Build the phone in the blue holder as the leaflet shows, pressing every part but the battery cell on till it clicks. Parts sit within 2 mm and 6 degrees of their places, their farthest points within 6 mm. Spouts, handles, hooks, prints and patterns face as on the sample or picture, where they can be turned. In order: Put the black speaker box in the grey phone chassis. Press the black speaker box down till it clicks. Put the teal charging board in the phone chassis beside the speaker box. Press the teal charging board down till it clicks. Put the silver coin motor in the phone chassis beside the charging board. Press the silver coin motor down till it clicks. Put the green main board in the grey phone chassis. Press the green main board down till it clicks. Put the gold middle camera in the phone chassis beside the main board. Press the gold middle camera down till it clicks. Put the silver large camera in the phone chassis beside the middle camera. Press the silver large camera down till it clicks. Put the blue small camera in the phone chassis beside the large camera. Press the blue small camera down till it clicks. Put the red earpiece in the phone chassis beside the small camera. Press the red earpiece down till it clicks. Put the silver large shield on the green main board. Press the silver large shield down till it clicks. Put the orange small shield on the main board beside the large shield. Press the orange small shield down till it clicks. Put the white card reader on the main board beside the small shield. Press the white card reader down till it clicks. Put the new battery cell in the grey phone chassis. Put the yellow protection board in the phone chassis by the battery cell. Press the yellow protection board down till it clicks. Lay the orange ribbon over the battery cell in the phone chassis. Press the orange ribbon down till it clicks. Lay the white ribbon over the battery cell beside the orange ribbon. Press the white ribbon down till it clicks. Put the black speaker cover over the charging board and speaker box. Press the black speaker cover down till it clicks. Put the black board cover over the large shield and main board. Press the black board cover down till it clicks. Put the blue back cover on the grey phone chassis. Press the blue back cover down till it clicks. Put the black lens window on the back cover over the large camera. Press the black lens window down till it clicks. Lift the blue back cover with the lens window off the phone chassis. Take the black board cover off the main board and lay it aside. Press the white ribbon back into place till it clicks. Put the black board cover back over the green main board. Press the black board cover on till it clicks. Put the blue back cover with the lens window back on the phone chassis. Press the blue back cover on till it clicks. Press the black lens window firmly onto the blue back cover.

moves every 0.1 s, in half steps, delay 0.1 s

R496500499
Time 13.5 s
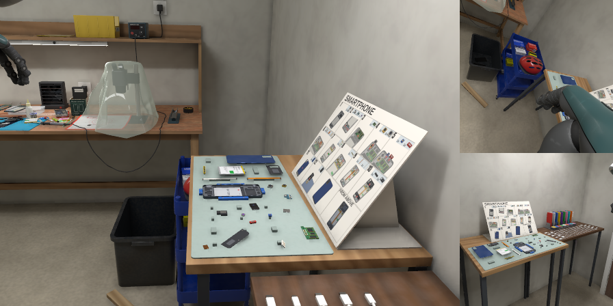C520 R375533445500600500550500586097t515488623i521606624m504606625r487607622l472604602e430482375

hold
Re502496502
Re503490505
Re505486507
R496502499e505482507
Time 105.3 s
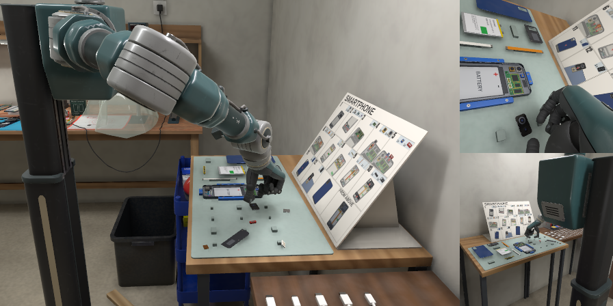C520 R519606457489599500565507576011t517528606i518564607m506543574r490540566l479539559e471518377

R489520437500564488500
R492522454500548490500
R495520473501530494500
hold
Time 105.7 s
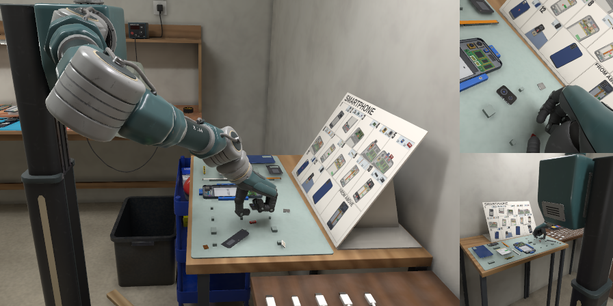C520 R517610444498600505591500541011t517529606i518565607m506543574r490540566l479539559e457523370

hold
R500500502498500500500
hold
hold
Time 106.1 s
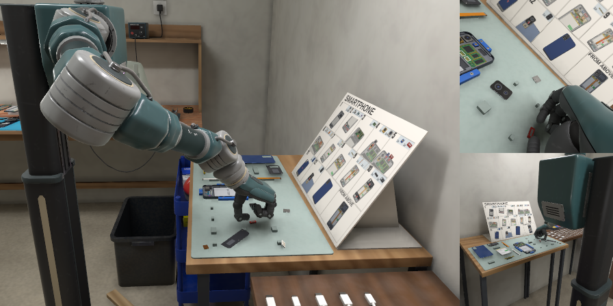C520 R517611443499600505594499535011t517529606i518565607m506543574r490540566l479539559e456524370

R496506501
R496512501
R495512503
R497508504
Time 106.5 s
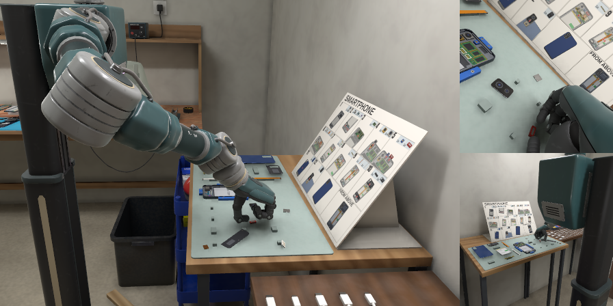C520 R517613442499600504594500535011t517529606i518565607m506543574r490540566l479539559e456525370

hold
hold
hold
R498500502t500505500i500496500
hold
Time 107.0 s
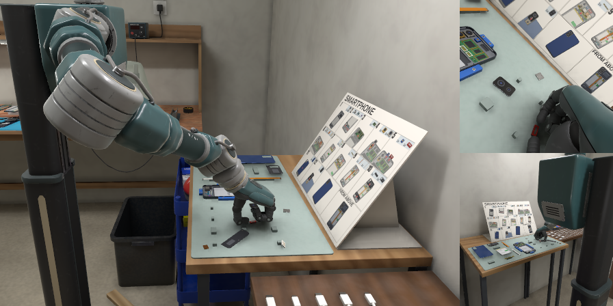C520 R517614443499600504594500535011t517529606i518565607m506543574r490540566l479539559e456526370

Ri500496500
Ri500496500
Rt500501500
Rt500498500i500499500
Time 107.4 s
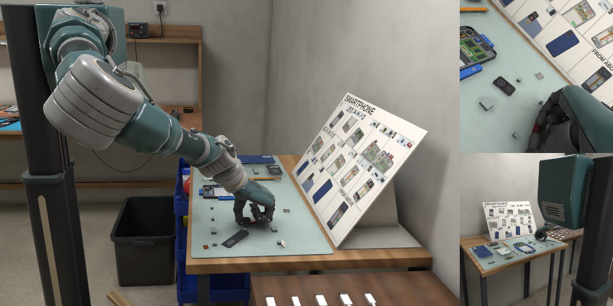C520 R517614443499600504594500535004t517534606i518561608m506543574r490540566l479539559e456526370

Rt501500498i501498498m500500498r500500498l500500498
Rt501503498i501496498m500500497r500500497l500500497
R498496502m500500497r500500497
R498488502t500503499m500500497r500500497l501500497
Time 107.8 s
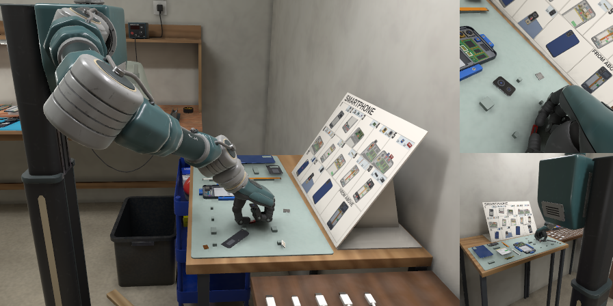C520 R517614443499600504594500535004t518533606i519560607m506543572r490540565l479539558e456526370

R499480508500494500500i500496499m500500497r500500497
R503474519500484500500t500503499m500500497r500500497l501501498
R505478540500464500500m500500497r500500497l500501498
R508488565500444500500e551480522
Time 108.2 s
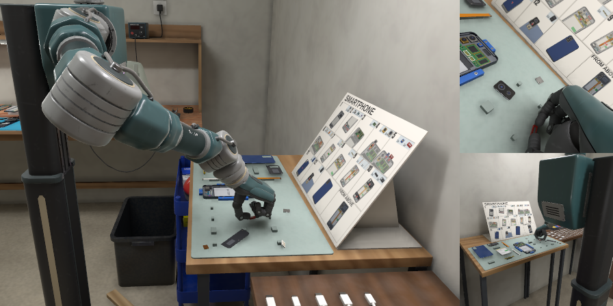C520 R517611444498600504592500539004t518533606i518559608m506543569r490540561l479539555e456524370

R510496577500432500500t500504498m500500497r500501498l500501498e574476538
R512498579500430500500e585468548
R509498575500432500500
R508498569500438498500i501496498m500501499r499501499l500501500
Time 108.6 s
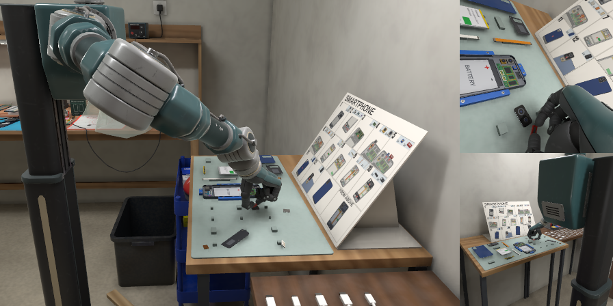C520 R519609458496600503567500574004t518533606i518559608m506543565r490541558l479541552e470520377

R509498563500442498500e558498551
R508500565500442500500e537542541
R505502572500434502500e536566549
R504506576500432500500e542558561
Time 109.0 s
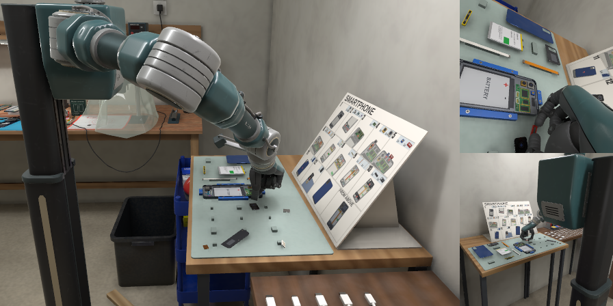C520 R522609471496600501531500595004t518533606i518559608m506544564r490541558l478542552e482519387

R505506564502446500500e538540558
R503506541502466500500
R499504516500484498500
R497500504500494498500
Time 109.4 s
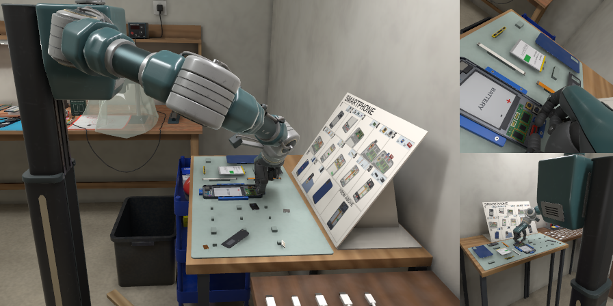C520 R523611483494600500494500600004t518533606i518559608m506544564r490541558l478542552e490527398

R496500501
hold
hold
hold
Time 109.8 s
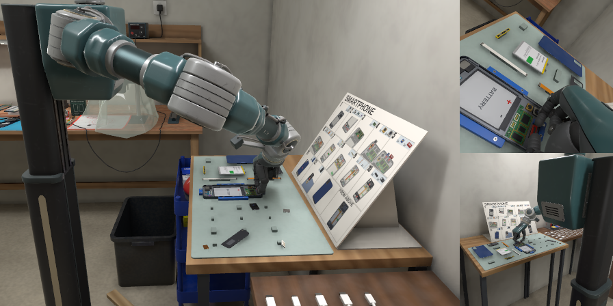C520 R523611483495600500491500600004t518533606i518559608m506544564r490541558l478542552e490528399

R500502500500508500500
R502506500498514500500
R502508502498512500500
R500506502
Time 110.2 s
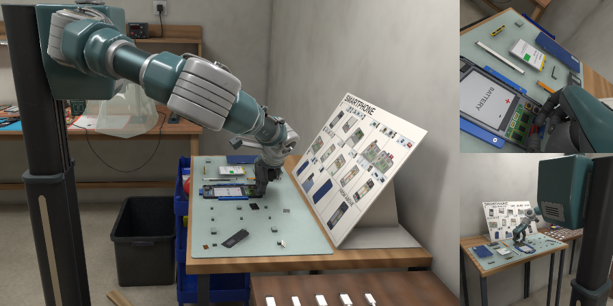C520 R524612483495600499497501600004t518533606i518559608m506544564r490541558l478542552e490528399

hold
hold
hold
Rt500502499i500498499
Rt500499500i500499500
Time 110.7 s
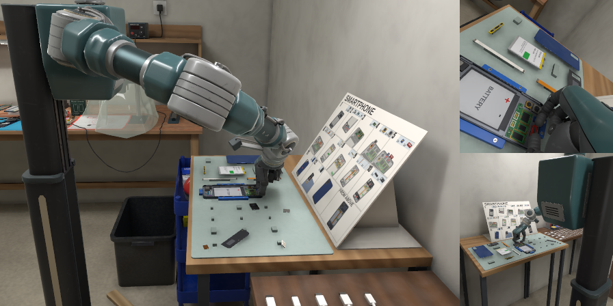C520 R524613483495600499498501600004t518533606i518559608m506544564r490541558l478542552e490528399

Ri500501500
Rt500498500i500502500
Rt500497500i500503500
Rt500498500i500504500m500499504r500499504l500499502
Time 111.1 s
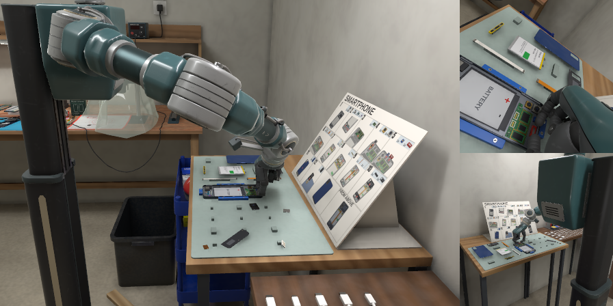C520 R524613483495600499498501600006t518532606i518561608m506544564r490541558l478542552e490528399

Rm500500506l501498505
Ri499501500m500500506
Rm500500506r500500502l500500503
Rr500500502l500500502
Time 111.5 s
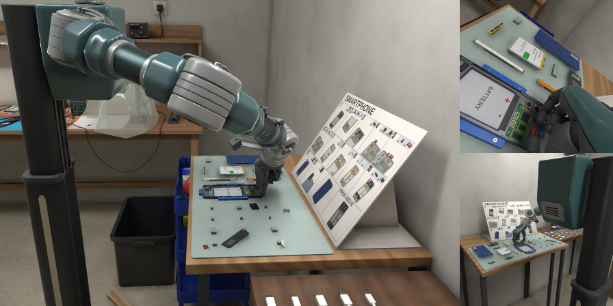C520 R524613483495600499498501600009t518530606i518564608m506544570r490540562l479540557e490528399

Rr500500502
Rr500500502
Rr500500502l500500501
R497496504t500498500i500503499r500500502
R497484504t499492501i499508500m500500501
R498472502t498487502i498513500l501499501
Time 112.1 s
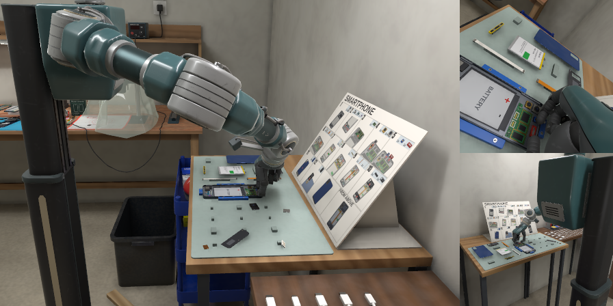C520 R524612483495600499498501600010t518530606i518564608m506543573r490540565l478540559e490528399

R499472492496500501500t497484507i498516507
R497482481491500506500
R497492473484500509500t498493505
R498498467482500511500
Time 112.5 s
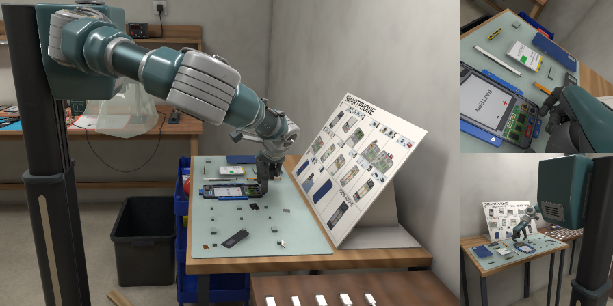C520 R524608481493600497498503600035t515513612i515581614m506543574r490540566l479539560e490525398

R497498471484500509500t500499501
R496500479489500506500e504488503
R498498489493500503500t501500500e504488503
hold
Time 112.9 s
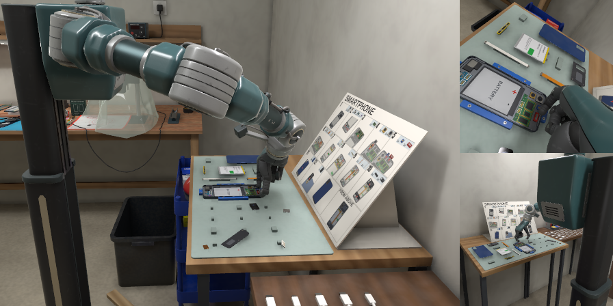C520 R523608475487598486498513599038t514510614i515583615m506543574r490540566l479539560e491522398

R498500502
hold
hold
R498506502500502500500
R496512501
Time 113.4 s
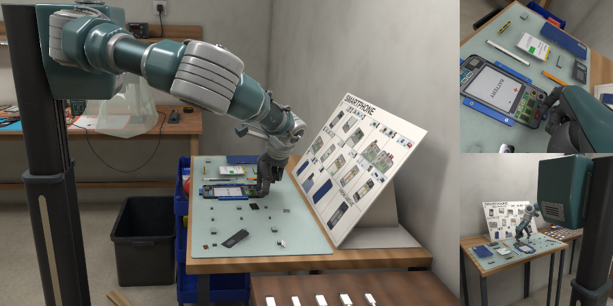C520 R524608474487598485497515599038t515511614i515583615m506543574r490540566l479539560e491521399

R496518501498502500500
R498520502
R498522502496500499500
R498526500494500501500i499502502
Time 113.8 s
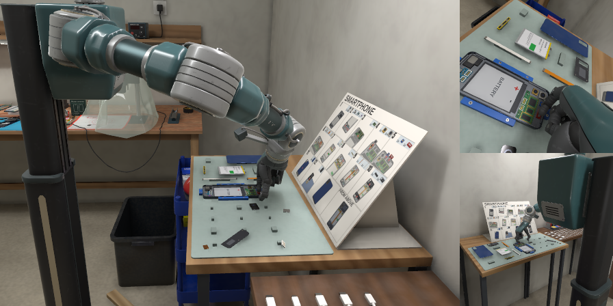C520 R523610475486598485499515599037t515511614i516581613m506543574r490540566l479539560e491523399

R497524495i499504503
R497522493494500501500i498506504
Ri498508504
Ri497509505
Ri497510505
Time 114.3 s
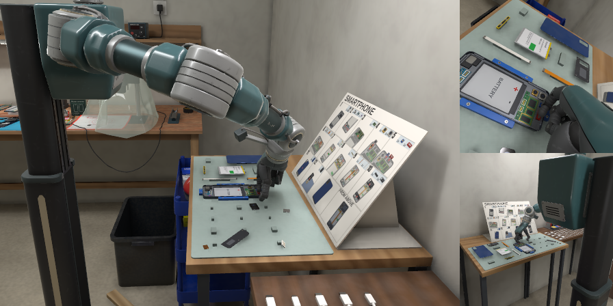C520 R524611476487598485499515599036t515510614i516579612m506543574r490540566l479539560e492523400

R497510493t501506493i499498497
R497486493t502512492i501492495
R504474487496502499500t501512493i501490495
R518468481503504496500t501509498i501492498
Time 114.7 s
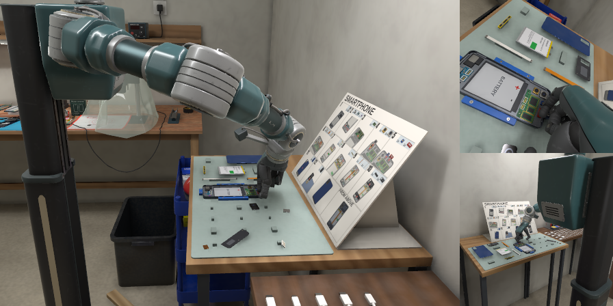C520 R524609474486598484499516599026t516519608i516574609m506543574r490540566l479539560e492523400

R536484460510510492500t501509500i501494500e476498467
R563496434519516487500t501506500i501495500e468514462
R571512426523516488500t500498500i501498499e464528463
R556530441518512491500t500503497i502490496m500500498r500500498l500501498
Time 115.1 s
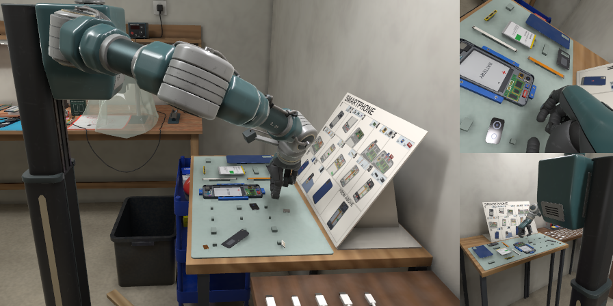C520 R534607465491599493507507599012t517528607i518566608m506543574r490540566l479539560e487522394

R530534467509508494500t500499500i500498500m500501500r501500500l500501500
R512520490t500503500r500500501
Rt501507498i500496499m500500499r500500499l500500499
Rt500501500i499502500m500500501r499500500l500499500
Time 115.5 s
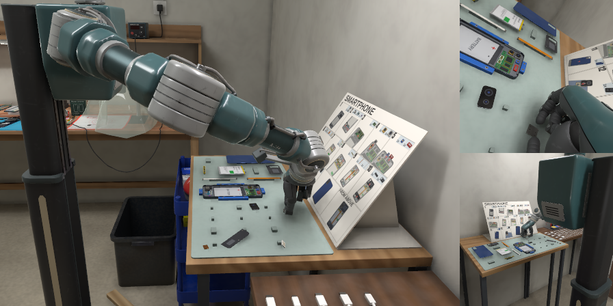C520 R540612459494600500512500599011t517529606i518563607m506544574r490540566l479540560e484528391

hold
Rt500495502i499505502m500500501r500500501
R498502502t500497501
R497504504500500498500
